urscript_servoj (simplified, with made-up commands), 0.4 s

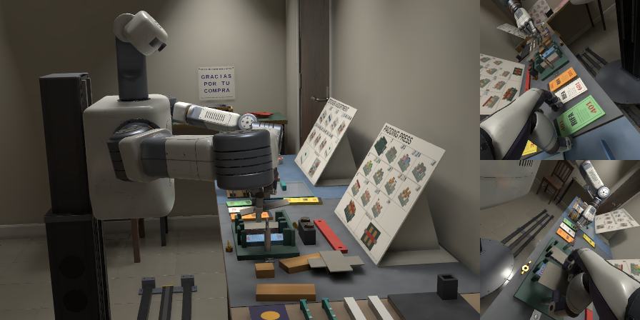R joints 101 55 -99 136 102 -50 -13, 334 -78 906, 0 -1 -100, 0 100 -1, 28, tips 16 18 107, 16 77 108, 6 44 65, -10 41 58, -22 41 52. L joints 86 92 -97 119 120 -63 -69, 362 336 837, 0 0 -100, -10 100 0, 58, tips 15 -10 124, 24 -83 125, 6 -83 126, -10 -40 66, -21 -39 60. Torso joints 589. Base. Camera 213 -1449 1328, 6 98 -21, 100 -7 -3
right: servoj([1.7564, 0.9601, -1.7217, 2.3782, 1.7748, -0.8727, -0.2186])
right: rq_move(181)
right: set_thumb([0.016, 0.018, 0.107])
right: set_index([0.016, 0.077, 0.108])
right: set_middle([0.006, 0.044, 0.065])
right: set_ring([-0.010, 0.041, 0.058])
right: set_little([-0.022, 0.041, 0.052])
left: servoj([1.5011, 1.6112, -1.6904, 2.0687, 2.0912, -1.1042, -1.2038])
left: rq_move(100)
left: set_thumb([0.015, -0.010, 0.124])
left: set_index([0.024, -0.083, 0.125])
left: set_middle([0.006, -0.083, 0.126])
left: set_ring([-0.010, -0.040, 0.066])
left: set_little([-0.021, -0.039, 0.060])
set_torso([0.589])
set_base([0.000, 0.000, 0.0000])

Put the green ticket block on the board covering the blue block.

right: servoj([1.6844, 0.8360, -1.8000, 2.3416, 1.5899, -0.7727, -0.1059])
right: rq_move(221)
right: set_thumb([0.016, 0.021, 0.106])
right: set_index([0.017, 0.072, 0.107])
right: set_little([-0.021, 0.041, 0.052])
left: servoj([1.4993, 1.6115, -1.6924, 2.0686, 2.0912, -1.1004, -1.2064])
left: set_thumb([0.015, -0.009, 0.124])
left: set_index([0.024, -0.084, 0.125])
left: set_little([-0.022, -0.039, 0.059])
set_torso([0.590])
set_base([0.000, 0.000, -0.0004])
